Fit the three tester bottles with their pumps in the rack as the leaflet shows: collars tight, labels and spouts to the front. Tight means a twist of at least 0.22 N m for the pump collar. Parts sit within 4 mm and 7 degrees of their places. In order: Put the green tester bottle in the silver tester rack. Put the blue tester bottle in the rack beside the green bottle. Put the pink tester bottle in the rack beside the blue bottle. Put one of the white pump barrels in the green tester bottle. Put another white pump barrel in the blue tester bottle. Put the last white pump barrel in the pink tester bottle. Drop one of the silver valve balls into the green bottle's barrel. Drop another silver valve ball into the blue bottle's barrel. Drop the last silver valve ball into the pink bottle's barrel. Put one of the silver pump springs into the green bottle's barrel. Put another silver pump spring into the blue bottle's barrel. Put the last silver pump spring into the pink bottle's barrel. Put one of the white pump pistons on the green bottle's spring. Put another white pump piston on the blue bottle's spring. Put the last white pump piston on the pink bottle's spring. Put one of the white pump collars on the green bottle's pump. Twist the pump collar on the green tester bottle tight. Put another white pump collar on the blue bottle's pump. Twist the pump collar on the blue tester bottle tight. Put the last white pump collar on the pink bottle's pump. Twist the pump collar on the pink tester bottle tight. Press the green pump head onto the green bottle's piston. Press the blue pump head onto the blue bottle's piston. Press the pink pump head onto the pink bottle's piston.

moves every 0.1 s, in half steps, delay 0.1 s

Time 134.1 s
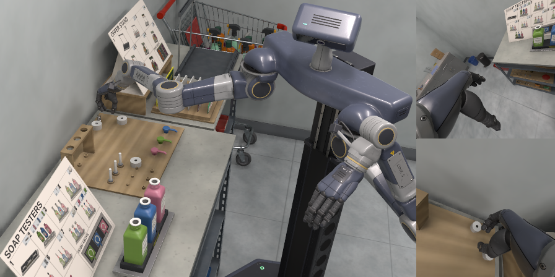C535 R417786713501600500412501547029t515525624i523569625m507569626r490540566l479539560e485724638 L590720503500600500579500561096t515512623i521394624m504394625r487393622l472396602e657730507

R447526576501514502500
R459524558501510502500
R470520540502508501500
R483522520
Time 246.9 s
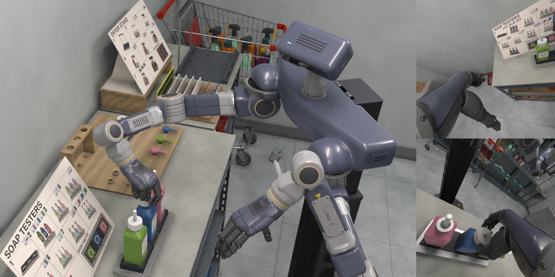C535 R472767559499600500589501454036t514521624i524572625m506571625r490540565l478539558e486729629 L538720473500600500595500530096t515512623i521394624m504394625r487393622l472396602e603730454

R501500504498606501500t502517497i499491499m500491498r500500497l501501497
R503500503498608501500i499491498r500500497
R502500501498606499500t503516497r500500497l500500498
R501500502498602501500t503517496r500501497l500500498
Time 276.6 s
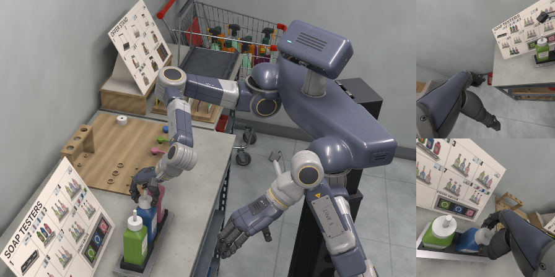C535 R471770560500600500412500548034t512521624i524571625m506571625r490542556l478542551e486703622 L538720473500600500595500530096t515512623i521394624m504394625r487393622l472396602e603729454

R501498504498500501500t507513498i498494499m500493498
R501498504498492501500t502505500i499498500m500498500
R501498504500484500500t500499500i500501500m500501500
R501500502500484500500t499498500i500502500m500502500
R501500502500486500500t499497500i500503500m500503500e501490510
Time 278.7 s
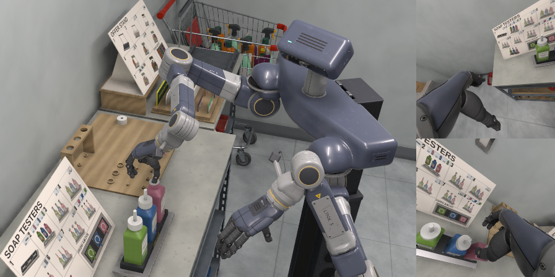C535 R469751569500600500407500537054t515512624i524581625m506581626r490540566l478539560e489692637 L538720473500600501595500530096t515512623i521394624m504394625r487393622l472396602e603729454

R475506620500506500500e529528612
R474508618500506500500e535546611
R474512616500506500500e544546600
R474514616500508500500e555536594
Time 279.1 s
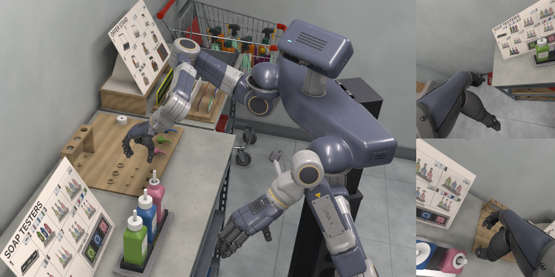C535 R463752594500600500409500541054t515512624i524581625m506581626r490540566l478539560e495697662 L538720473500600500595500530096t515512623i521394624m504394625r487393622l472396602e603729454

R474516616501508502500e563524586
R474516616501508502500e569516578
R474518616500508500500e569514565
R474520616500508500500e569516557
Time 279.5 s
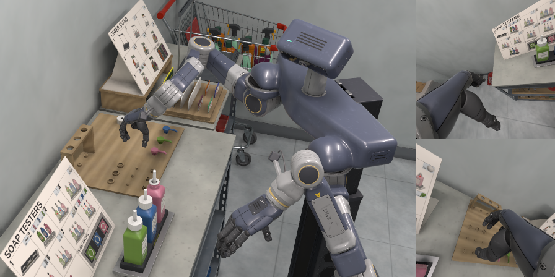C535 R456756620500600500411500546054t515512624i524581625m506581626r490540566l478539560e510703681 L538720473500600500595500530096t515512623i521394624m504394625r487393622l472396602e603729454

R473520614500510500500e564518548
R473522614500510500500e556516535
R473524614502508501500e553516530
R475524614501508502500e549518525
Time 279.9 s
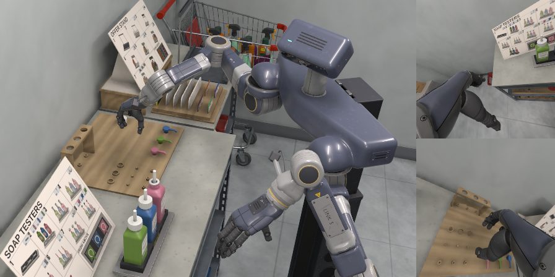C535 R450761646500600499415501552054t515512624i524581625m506581626r490540566l478539560e524706693 L538720473500600500595500530096t515512623i521394624m504394625r487393622l472396602e603730454

R475524614501508502500e541518519
R475526614501510502500e531522514
R475528612500510500500e524520510
R475530612500508500500e514520506
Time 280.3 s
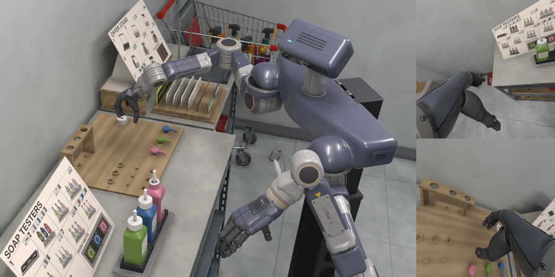C535 R444766671500600500418500558054t515512624i524581625m506581626r490540566l478539560e534711697 L538720473500600500595500530096t515512623i521394624m504394625r487393622l472396602e603729454

R475532612501508502500e507524502
R474534610501508502500e498524499
R476538609501506502500e491524497
R475542607502506501500
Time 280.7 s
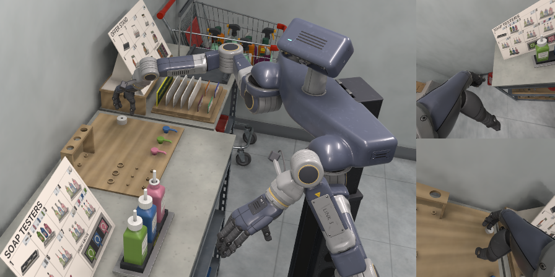C535 R438774696500600499422501563054t515512624i524581625m506581626r490540566l478539560e536715698 L538720473500600500595500530096t515512623i521394624m504394625r487393622l472396602e603729454

R474542604502506501500
R476548595501506502500
R481552583
R485552561501504502500e462528476
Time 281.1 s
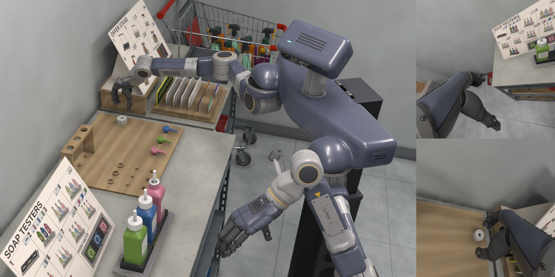C535 R432784720500600499425501566054t515512624i524581625m506581626r490540566l478539560e530723695 L538720473500600500595500530096t515512623i521394624m504394625r487393622l472396602e603729454

R489550539
R495542518
R499532502
R499514498
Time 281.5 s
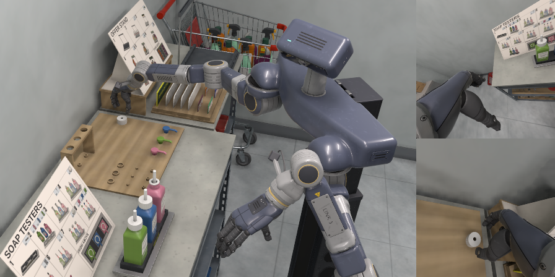C535 R430796730500600499426500567054t515512624i524581625m506581626r490540566l478539560e524729691 L538720473500600500595500530096t515512623i521394624m504394625r487393622l472396602e603730454

R501504498
hold
hold
hold
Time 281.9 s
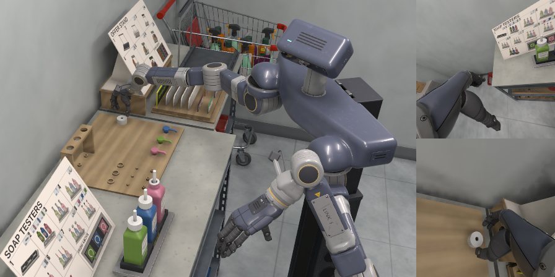C535 R429798730500600500426500567054t515512624i524581625m506581626r490540566l478539560e523731690 L538720473500600500595500530096t515512623i521394624m504394625r487393622l472396602e603729454

hold
R501496498
R501494496
hold
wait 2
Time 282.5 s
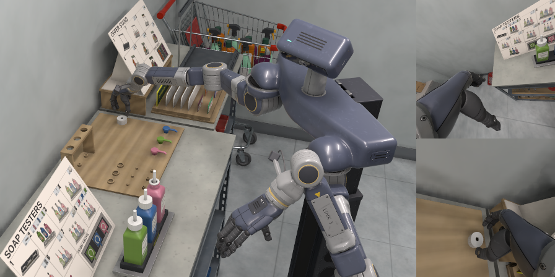C535 R429798729500600500426500567054t515512624i524581625m506581626r490540566l478539560e523730690 L538720473500600500595500530096t515512623i521394624m504394625r487393622l472396602e603729454

R504524499t500505500i499495500m500494500
R504548501502500499500
R502548501t500505500i500495500m500494500
R500536500500500500500t500504500i500495500m500494500
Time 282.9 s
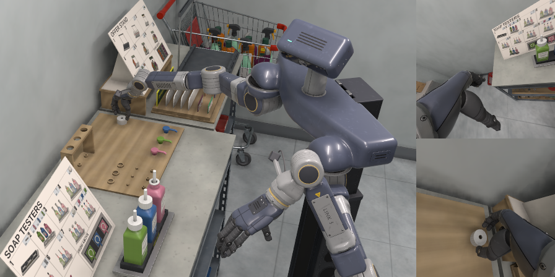C535 R429805730500600500426500567046t515516624i523577625m506576626r490540566l478539560e522733689 L538720473500600500595500530096t515512623i521394624m504394625r487393622l472396602e603729454

R502520499t500504500i500495500m500494500
Rt500504500i500495500m500494500
Rt500499500i500495500m500499500
R504498499i500495500
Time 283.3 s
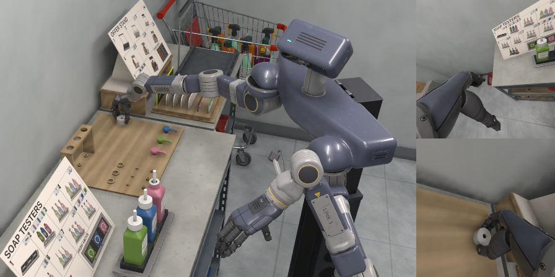C535 R429808730500600500426500567038t515518625i524571625m506571626r490540566l478539560e520736686 L538720473500600500595500530096t515512623i521394624m504394625r487393622l472396602e603729454

Rt501506499i500499500m500496499
Rt501514498i499498499m500493498r500500498l501501498
Rt501513498m500494498r500500497
Rt501513498i499496499r500500497l501501497
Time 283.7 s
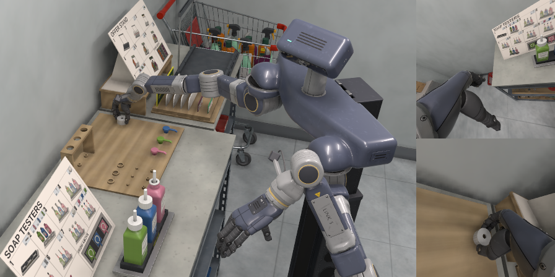C535 R429808730500600500426500567036t515519624i524570625m506569626r490540565l479539559e521736687 L538720473500600500595500530096t515512623i521394624m504394625r487393622l472396602e603729454

Ri500495499m500493498r500500497
Rr500500497l501500498
Ri499494499r500500497l500500498
Rt500513498l500500498
Rr500501497l500500498
Rt501514497m499493497l500501498
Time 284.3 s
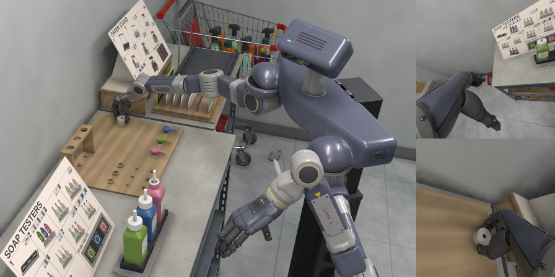C535 R429808730500600500426500567035t515520624i523570625m507569626r490540560l479540554e521736687 L538720473500600500595500530096t515512623i521394624m504394625r487393622l472396602e603729454

Rm499492497r500501498l500501498
Rt501515497r500501498l500501498
hold
R503494497i500493498r500501499l500501499
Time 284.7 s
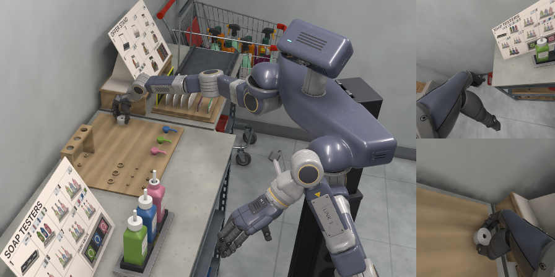C535 R429808730500600500426500567035t515520624i523570625m506569625r490542557l478541552e521736687 L538720473500600500595500530096t515512623i521394624m504394625r487393622l472396602e603729454

R504474493500496500500t501515497r500501499
R507450481500490500500t501516497e526472526
R517438451500476500500e553464539
R527438421500462500500t501517496m500491497e568472540
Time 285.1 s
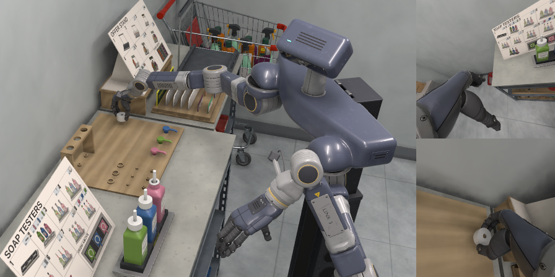C535 R430801726500600501422500563035t515520624i524570625m506569625r490542556l478542551e524733690 L537720473500600500595500530096t515512623i521394624m504394625r487393622l472396602e603729454

R532438403500450500500e570480533
R533440394498440501500e562484526
R532446390498432499500e549490517
R532448390499426498500e536496510
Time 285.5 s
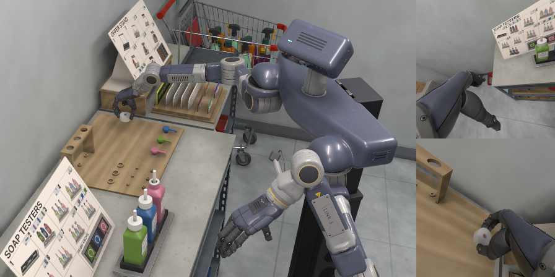C535 R437788705500600501404499527034t515520624i524570625m506569625r490542556l478542551e539728698 L538720473500600500595500530096t515512623i521394624m504394625r487393622l472396602e603729454

R533452392498422499500e524500505
R530454397498422499500e511504501
R529456402498422501500e493506498
R529460402498422501500e484504496
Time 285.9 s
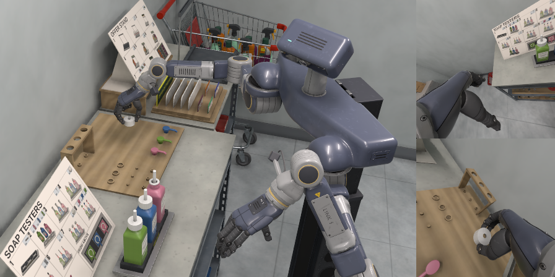C535 R444778682500600501405501470034t515520624i524570625m506569625r490542556l478542551e545727699 L538720473500600500595500530096t515512623i521394624m504394625r487393622l472396602e603729454

R528462404498422499500e471504492
R527462407498422499500e459500489
R527464407498422501500e450490488
R527464407498422501500
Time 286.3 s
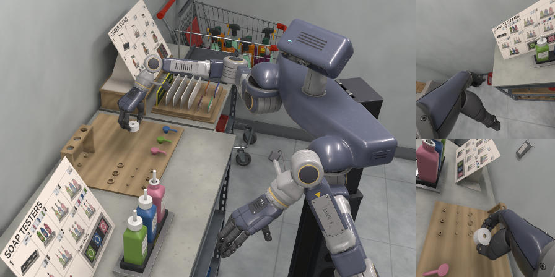C535 R450770661500600501438501422034t515520624i524570625m506569625r490542556l478542551e540727698 L538720473500600500595500530096t515512623i521394624m504394625r487393622l472396602e603729454

R527464407498422499500
R527464407499422498500
R529466406500422500500t500517496i498492498e425478466
R530466404498424499500e425476459
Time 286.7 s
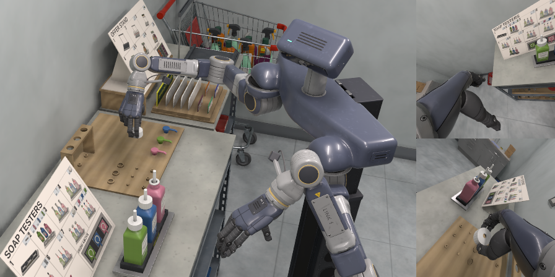C535 R456763640500600501493501400034t515520624i524570625m506569625r490542556l478542551e527725693 L538720473500600500595500530096t515512623i521394624m504394625r487393622l472396602e603729454

R531466401499424498500e420478449
R531468399500424500500e419480438
R533468392500424500500e417482424
R536466387499426498500e421474415
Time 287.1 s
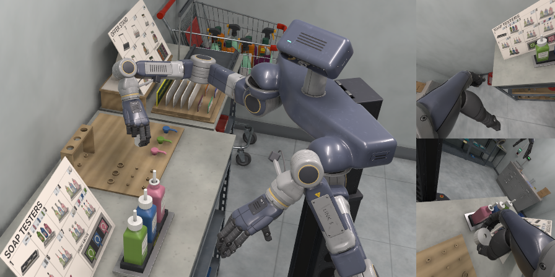C535 R462755618499600501550501413034t514520624i523570625m506569625r490542556l478542551e510720682 L538720473500600500595500530096t515512623i521394624m504394625r487393622l472396602e603729454

R536470387499430498500e426476405
R536472387500436500500e435460400 Le500500500
R533476394500446500500e448458401
R530482405500456500500e463476409
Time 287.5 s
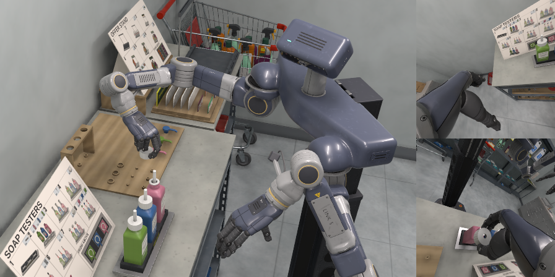C535 R470749593500600501587501450034t514520624i523570625m506569625r490542556l478542551e494713662 L538720473500600500595500530096t515512623i521394624m504394625r487393622l472396602e603729454

R525494424498468501500e473490422
R520504442498478499500
R511516467499488498500
R505524490500496500500
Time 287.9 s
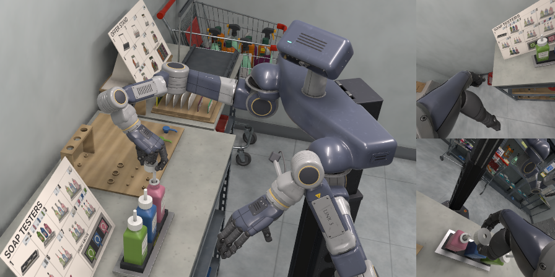C535 R475749576500600500596500471034t514520624i523570625m506569625r490542556l478542551e487710645 L538720473500600500595500530096t515512623i521394624m504394625r487393622l472396602e603729454

R502516501
hold
hold
hold
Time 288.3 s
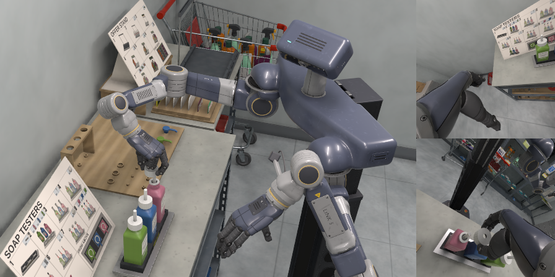C535 R475751576500600500596500472034t514520624i523570625m506569625r490542556l478542551e487712643 L538720473500600500595500530096t515512623i521394624m504394625r487393622l472396602e603729454

hold
hold
R501500504
R502502506
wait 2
